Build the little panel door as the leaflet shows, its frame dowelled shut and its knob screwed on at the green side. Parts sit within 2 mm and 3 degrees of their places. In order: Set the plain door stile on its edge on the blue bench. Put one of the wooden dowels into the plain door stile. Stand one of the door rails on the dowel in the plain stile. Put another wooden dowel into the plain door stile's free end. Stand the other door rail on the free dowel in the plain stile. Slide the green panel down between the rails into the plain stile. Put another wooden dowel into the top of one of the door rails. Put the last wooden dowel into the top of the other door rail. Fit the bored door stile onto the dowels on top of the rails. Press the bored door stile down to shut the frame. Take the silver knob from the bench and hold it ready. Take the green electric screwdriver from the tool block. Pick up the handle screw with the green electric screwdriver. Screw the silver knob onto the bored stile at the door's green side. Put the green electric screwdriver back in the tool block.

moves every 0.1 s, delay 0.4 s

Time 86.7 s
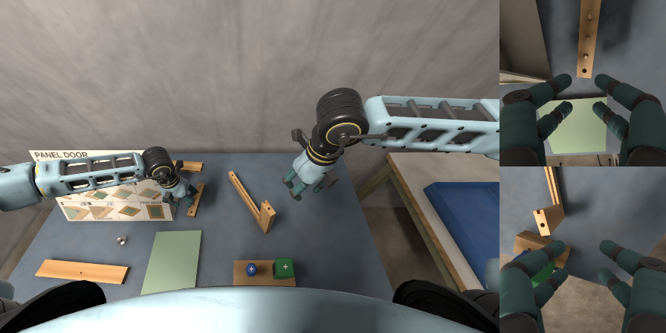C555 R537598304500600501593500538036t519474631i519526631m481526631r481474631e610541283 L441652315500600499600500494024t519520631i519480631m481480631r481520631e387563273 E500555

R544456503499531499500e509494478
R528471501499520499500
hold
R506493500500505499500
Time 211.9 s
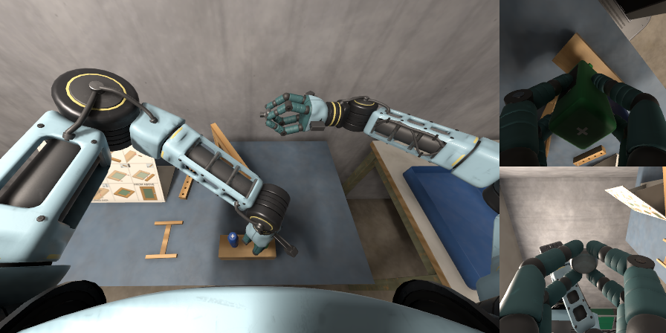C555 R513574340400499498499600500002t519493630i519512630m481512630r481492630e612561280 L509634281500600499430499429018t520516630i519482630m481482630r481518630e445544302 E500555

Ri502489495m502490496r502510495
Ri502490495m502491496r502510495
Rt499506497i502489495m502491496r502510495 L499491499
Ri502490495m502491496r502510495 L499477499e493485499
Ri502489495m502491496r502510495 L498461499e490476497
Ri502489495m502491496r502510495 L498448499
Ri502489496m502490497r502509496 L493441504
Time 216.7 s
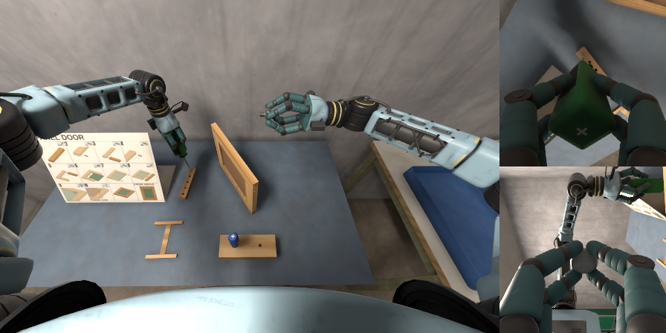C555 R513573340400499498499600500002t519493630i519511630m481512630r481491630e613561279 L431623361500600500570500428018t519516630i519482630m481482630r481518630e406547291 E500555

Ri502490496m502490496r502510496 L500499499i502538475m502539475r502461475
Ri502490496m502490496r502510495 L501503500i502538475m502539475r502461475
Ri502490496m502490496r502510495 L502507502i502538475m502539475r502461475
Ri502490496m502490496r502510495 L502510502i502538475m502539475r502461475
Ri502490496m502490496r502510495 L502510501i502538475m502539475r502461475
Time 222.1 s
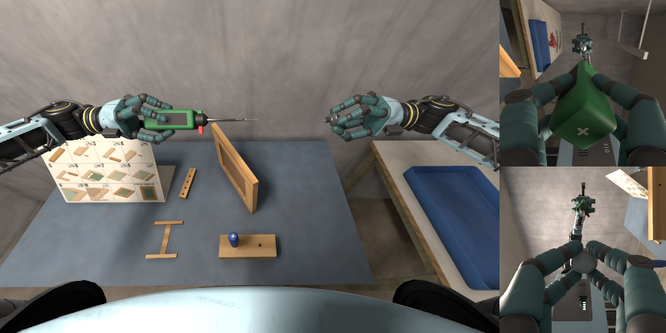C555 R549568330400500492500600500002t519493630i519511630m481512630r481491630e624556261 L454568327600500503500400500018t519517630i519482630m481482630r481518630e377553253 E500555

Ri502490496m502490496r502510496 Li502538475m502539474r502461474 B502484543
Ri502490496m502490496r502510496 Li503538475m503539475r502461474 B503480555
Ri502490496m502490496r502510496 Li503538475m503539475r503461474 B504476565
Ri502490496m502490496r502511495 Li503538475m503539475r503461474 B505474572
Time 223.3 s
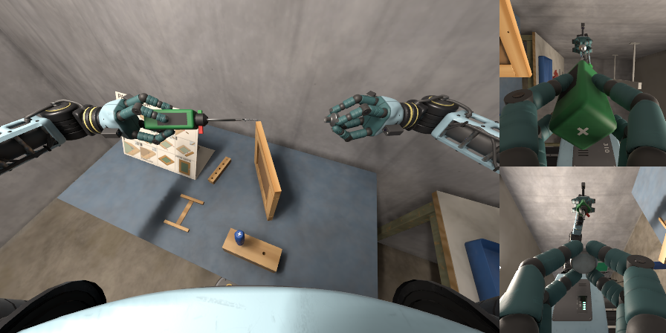C555 R549568330400500492499600500002t519493630i519511630m481511630r481491630e624556258 L454568327600500503500400500018t519517630i519482630m481482630r481518630e376553256 E500555

Ri502490496m502490496r502510495 Li503538475m503539474r503461474
Ri502490496m502490496r502510496 Li503538475m503539474r503461474
Ri502490496m502490496r502510496 Li503538475m503539474r503461474
Ri502490496m502490496r502510496 Li503538475m503539474r503461474
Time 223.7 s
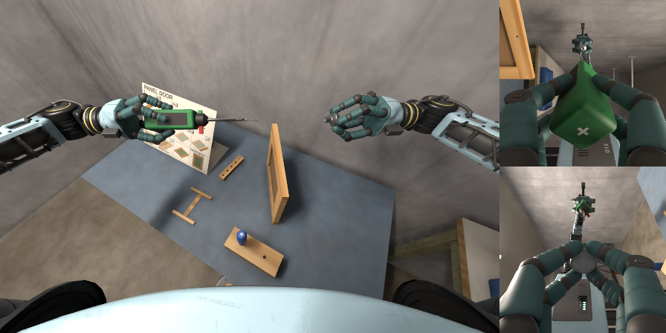C555 R549568330400499492499600500002t519493630i519511630m481512630r481491630e624556260 L454568327600500503500400500018t519517630i519483630m481482630r481518630e376553254 E500555

Ri502490496m502490496r502511495 Li503538475m503539474r503461474
Ri502490496m502490496r502511495 Li503538475m503539474r503461474
Ri502490496m502490496r502511495 Li503538475m503539474r503461474
Ri502490496m502490496r502510495 Li503538475m503539474r503461474
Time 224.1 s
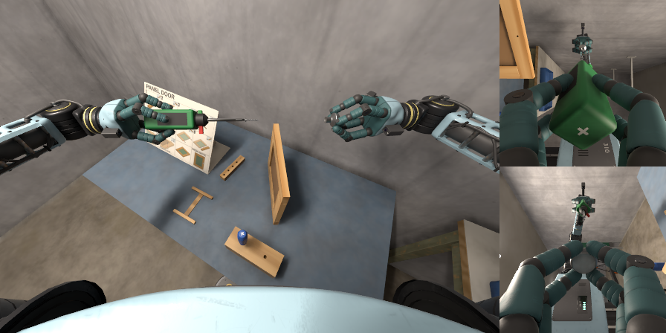C555 R549568330400500492500600500002t519493630i519511630m481511630r481491630e625556261 L454568327600500503500400500018t519517630i519483630m481482630r481518630e377553253 E500555

Ri502490496m502490496r502510495 Li503538475m503539474r503461474
Ri502490496m502490496r502510495 Li503538475m503539474r503461474
Ri502490495m502490495r502510495 Li503538475m503539474r503461474
Ri502490495m502490495r502510495 Li503538475m503539474r503461474
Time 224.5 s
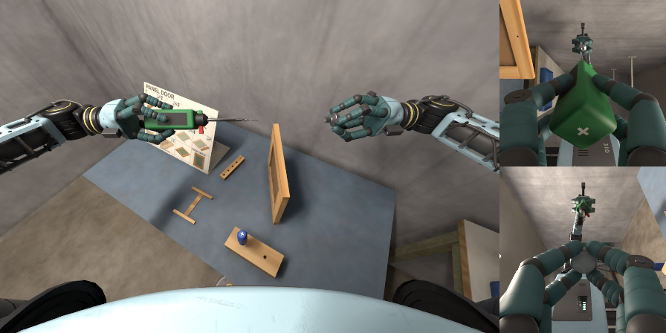C555 R549568330400500492500600500002t519493630i519511630m481511630r481491630e624555261 L454568327600500503500400500018t519517630i519483630m481482630r481518630e377553253 E500555

Ri502490495m502490495r502510495 Li503538475m503539474r503461474
R500503499i502490496m502490496r502510495 L501502499i503538475m503539474r503461474
R499517502i502490496m502490496r502510495 L503517502i503538475m503539474r503461474
R497535507i502490496m502490496r502510495 L505535506i503538475m503539474r503461474
R496556513i502490496m502490496r502510495 L508556511i503538475m503539474r503461474
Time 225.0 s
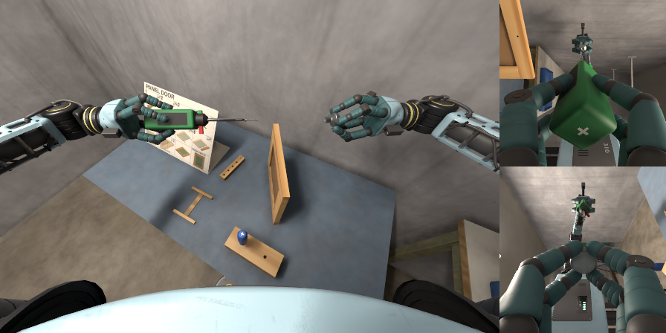C555 R549568330400500492500600500002t519493630i519511630m481511630r481491630e624555261 L454568327600500503500400500018t519517630i519483630m481482630r481518630e377553253 E500555

R495571517i502490496m502490496r502510495 L510571515i503538475m503539474r503461474
R494580518i502489495m502489495r502511495 L512580517i503538475m503539474r503461474
R494583518t499507497i502487494m502488495r502513494e471534534 L512583516i503538475m503539474r503461474e526532539
R493584517t499508496i502486493m502486494r502515493e465536534 L512584516i503538475m503539474r503461474
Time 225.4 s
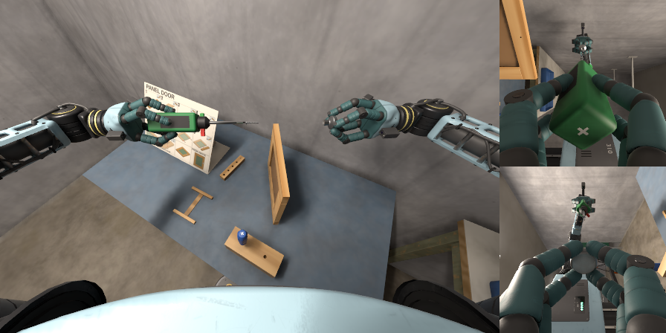C555 R549572331400499492499600500002t519493630i519511630m481511629r481491630e624557263 L454572328600500503500400500018t519517630i519483630m481482630r481518630e377554256 E500555

R491580516500501499500t499509496i502485493m502485493r502515492 L514579514i503538475m503539474r503461474
R484564512i502485493m502485493r502515492 L521564511i503538475m503539474r503461474
R478545507i502485493m502485493r502515492 L525545507i503538475m503539474r503461474
R481524503i502485493m502485493r502515493 L521524503i503538475m503539475r503461474
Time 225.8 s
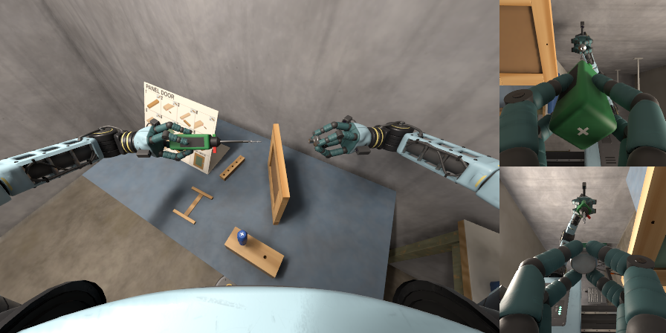C555 R547595336400499491499600500002t519493630i519511630m481511629r481491630e617566271 L457595334600499503499400500018t519517630i519483630m481482630r481518630e383562265 E500555

Ri502485493m502485493r502515493 Li503538475m503539475r503461474
Ri502485493m502485493r502515493 Li503538475m503539474r503461474
R499500498t499505498i502490496m502490496r502510496 Li503538475m503539474r503461474
Ri502490496m502490496r502510496 Li503538475m503539475r503461474
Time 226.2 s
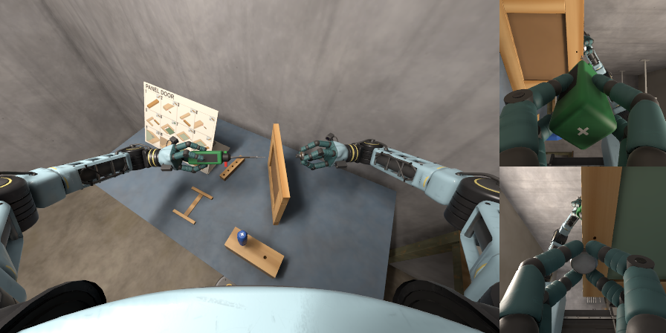C555 R543617341400499492499600500001t519493630i519511629m481511629r481492630e606577280 L463617338600499503499400500018t519517630i519483630m481482630r481518630e393573275 E500555

Ri502490496m502490496r502510495 Li503538475m503539475r503461474
Ri502490496m502490496r502510495 Li503538475m503539475r503461474
Ri502490496m502490496r502510495 Li503538475m503539474r503461474
Ri502490496m502490496r502510495 Li503538475m503539475r503461474
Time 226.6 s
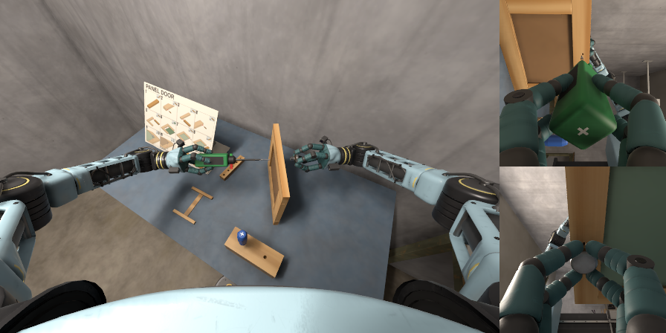C555 R540620341400500492500600500001t519493630i519511629m481511629r481492630e604578281 L466620339600500503500400500018t519517630i519483630m481482630r481518630e395575277 E500555

Ri502490496m502490496r502510495 Li503538475m503539475r503461474
Ri502490496m502490496r502510495 Li503538475m503539475r503461474
Ri502490496m502490496r502510496 Li503538475m503539475r503461474
Ri502490496m502490496r502510496 Li503538475m503539475r503461474
Ri502490496m502490496r502510496 Li503538475m503539475r503461474
Ri502490496m502490496r502510495 Li503538475m503539475r503461474
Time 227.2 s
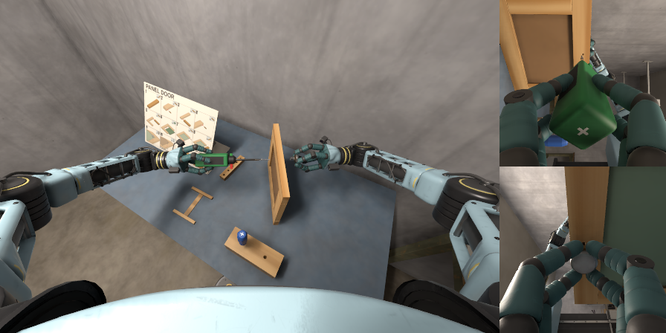C555 R540620341400500492500600500002t519493630i519511630m481511630r481491630e604578281 L466620339600500503500400500018t519517630i519483630m481482630r481518630e395575277 E500555

Ri502490496m502490496r502510495 Li503538475m503539475r503461474
Ri502490496m502490496r502510495 Li503538475m503539475r503461474
Ri502490496m502490496r502510495 Li503538475m503539475r503461474
R497499498i502490496m502490496r503510496 L503498499i503538475m503539475r503461474
R492499498i503490496m503490496r503510496 L507498499i503538475m503539475r503461474
R488498498i503490496m503490496r503510496 L511497499i503538475m503539475r503461474
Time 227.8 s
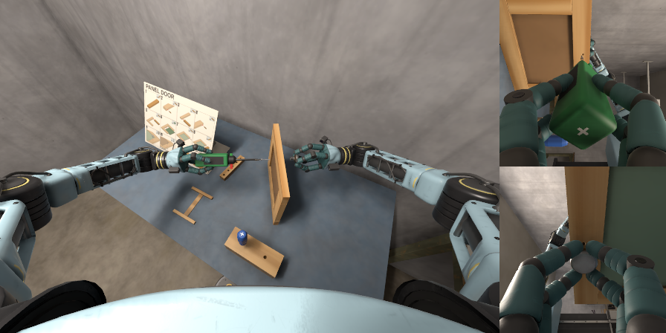C555 R540620341400500492500600500002t519493630i519511630m481511630r481491630e604578281 L466620339600500503500400500018t519517630i519483630m481482630r481518630e395575277 E500555

R486498498i503490496m503490496r503510495 L513496499i503538476m503539475r503461474
R487499498i503490496m503490496r503510495 L512496499i503538476m503539475r503461474
R489499498i503490496m503490496r503510495 L510497499i503538475m503539475r503461474
R492499498i503490495m503490496r503510495 L508498498i503538475m503539475r503461474
R494499498i503490495m503490496r503510495 L507499498i503538475m503539475r503461474
